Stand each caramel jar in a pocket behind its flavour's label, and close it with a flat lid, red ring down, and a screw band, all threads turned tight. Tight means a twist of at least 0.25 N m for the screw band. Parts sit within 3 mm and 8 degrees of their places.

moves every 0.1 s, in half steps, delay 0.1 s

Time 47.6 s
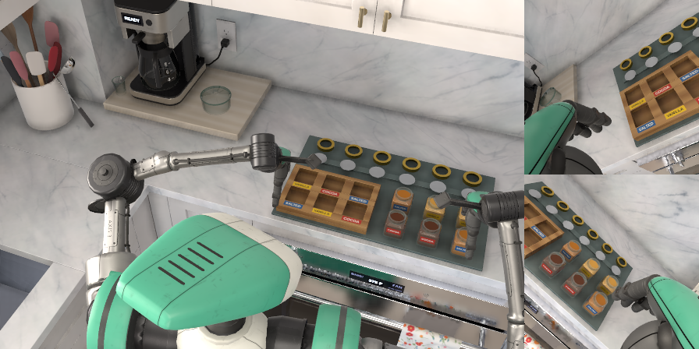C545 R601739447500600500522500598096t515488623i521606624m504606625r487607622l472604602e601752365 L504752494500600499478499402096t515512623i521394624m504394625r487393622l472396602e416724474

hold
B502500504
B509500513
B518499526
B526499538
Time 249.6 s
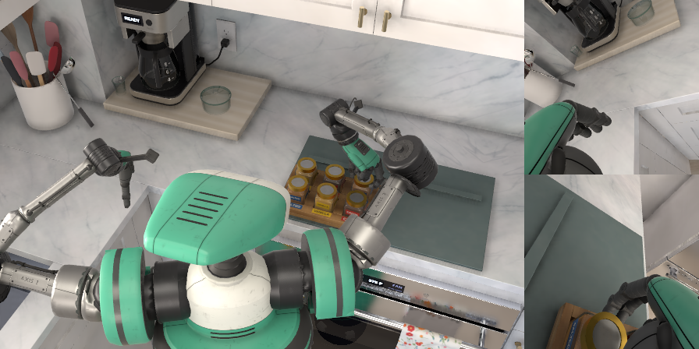C545 R564792542499600500580500440046t512516624i525577625m506577625r490543556l478542551e574723482 L411762505500600499510499401096t515512623i521394624m504394625r487393622l472396602e350744433

Rt514521496i497489498
Rt511518497i497491498m500492498
R503500501500500500500t505507500i499496500m500497500
R503498501500494500500t500499500i501500500m500501500
R503498501500494500500t500499500i500501500m500501500
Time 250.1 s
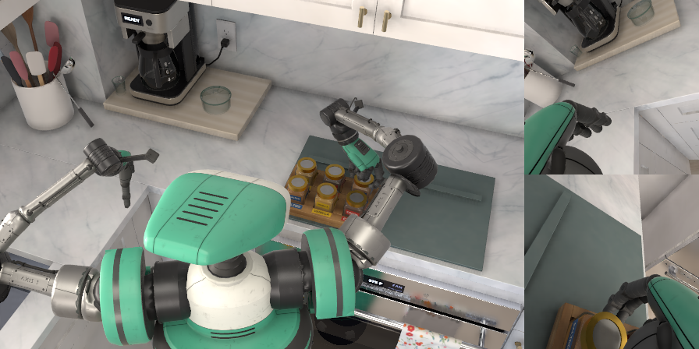C545 R565792542499600500580500440047t512515624i525578625m506577625r490543556l478542551e575723481 L411762505500600499510499401096t515512623i521394624m504394625r487393622l472396602e350744433

Rt500499500i500502500m500502500
Rt501498500i500502500m500502500
R500498500t501496500i500504500m500505500
R500478500500496500500t503494500i499505500m500506500r500500503l500500503
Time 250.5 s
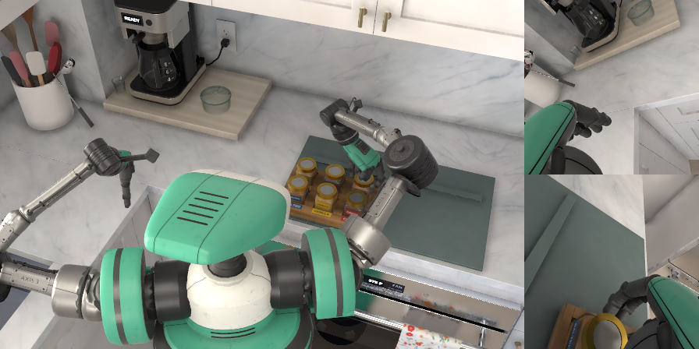C545 R565792542499600500581500442052t511513624i525579625m506579625r490543556l478542551e575722481 L411762505500600499510499401096t515512623i521394624m504394625r487393622l472396602e350744433

R502450499500490500500t503499500i499501500m500501500r500500504l500499504
R507430495500480500500t502496500i499505500m500505500r501496505l501497506
R512426491502470499500t501494500i500508500m500507500r500498505l501498503
R520436486502464499500t501494500i500507500r500500503
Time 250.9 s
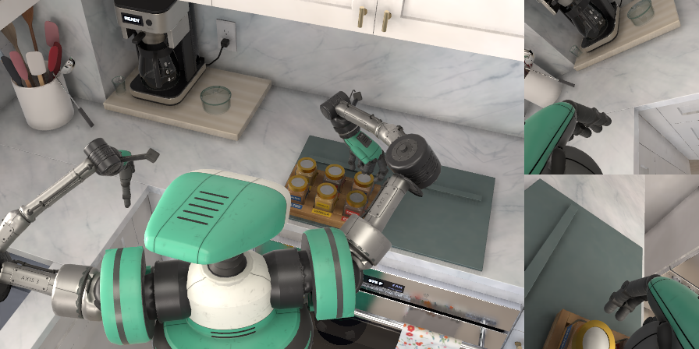C545 R565783542499600500585500448060t514509624i524583625m506584625r490542560l478541555e576719478 L411762505500600499510499401096t515512623i521394624m504394625r487393622l472396602e350744433

R530450479500464500500r500501503l500500502e524472447
R546462471500464500500r500500502e525468434
R559468464500462500500e534474422
R563478458500468500500r500499501l501500501e535484419
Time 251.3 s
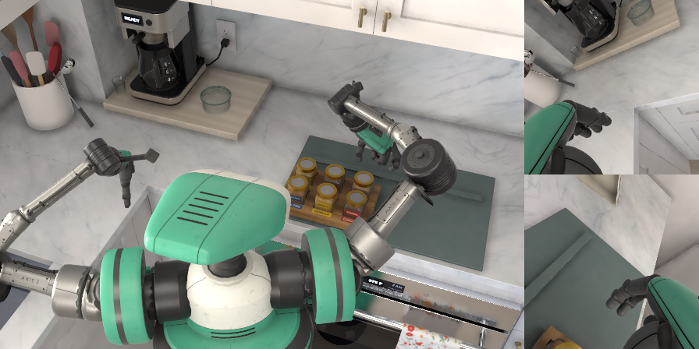C545 R572772538499600500596501472072t515503624i524590625m506590625r490541564l478540558e581713467 L411762505500600499510499401096t515512623i521394624m504394625r487393622l472396602e350744433

R565484457500476500500e533496427
R554494463499486498500r500500501
R542496475499492498500
R523500487
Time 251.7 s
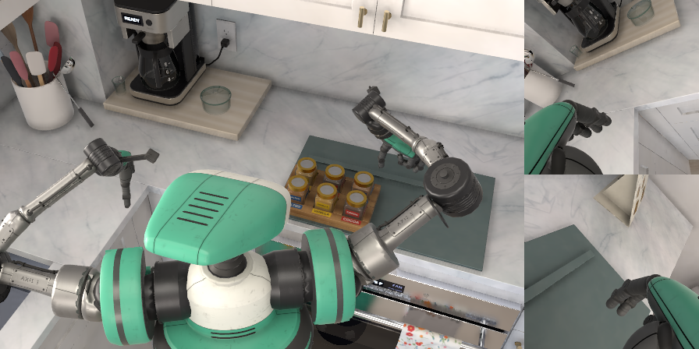C545 R586768529499600501599501490073t515503624i524590625m506591625r490540566l479540559e589713452 L411761505500600499510499400096t515512623i521394624m504394625r487393622l472396602e350744433

R509500494
hold
hold
hold
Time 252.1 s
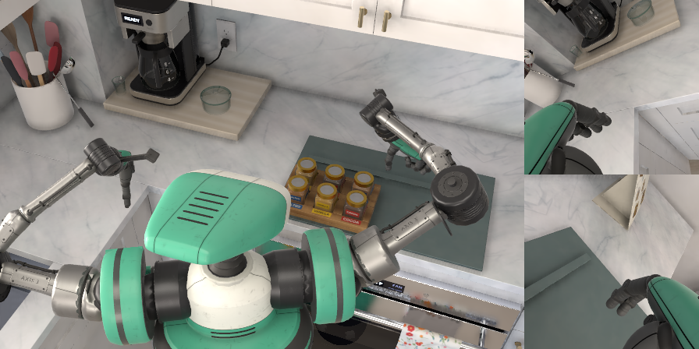C545 R589769527500600500600500491073t515503624i524590625m506590625r490540566l479540559e591715449 L411762505500600499510499401096t515512623i521394624m504394625r487393622l472396602e350744433

hold
hold
hold
hold
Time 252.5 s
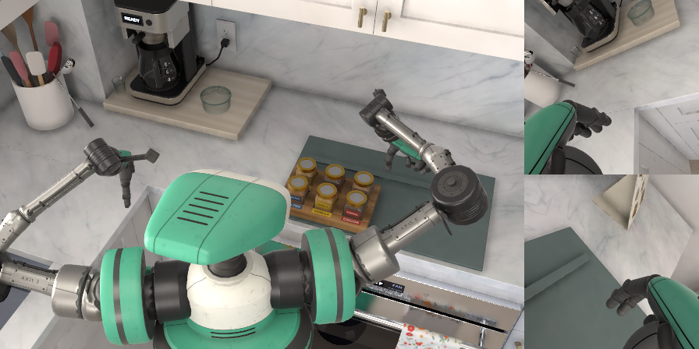C545 R589769527500600500600500491073t515503624i524590625m506590625r490540566l479540559e591715449 L411762505500600499510499401096t515512623i521394624m504394625r487393622l472396602e350744433

hold
hold
hold
hold
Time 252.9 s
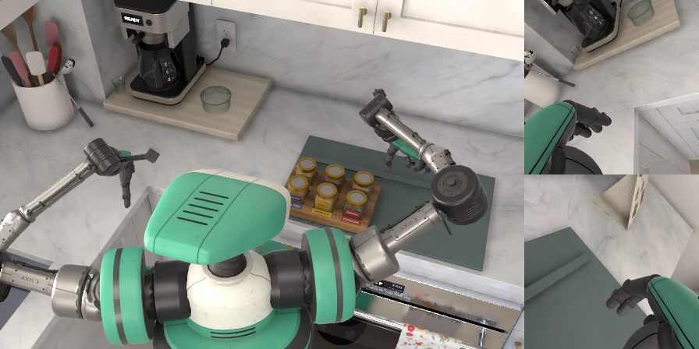C545 R589769527500600500600500491073t515503624i524590625m506590625r490540566l479540559e591715449 L411762505500600499510499401096t515512623i521394624m504394625r487393622l472396602e350744433

done
